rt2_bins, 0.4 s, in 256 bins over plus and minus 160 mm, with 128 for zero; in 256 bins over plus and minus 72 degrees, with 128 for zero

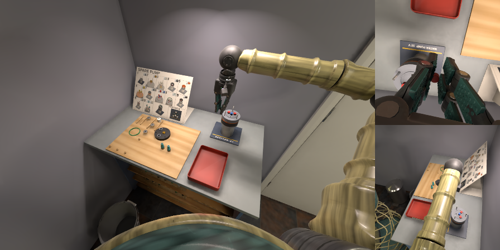R 648 -306 1109, 0 1 -100, 70 71 0, 14. Base. Head -13 43. Camera 131 -20 1522, 71 -16 -68, -23 -97 0

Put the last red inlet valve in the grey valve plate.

0 127 82 116 128 128 135 233 128 128 128 128 128
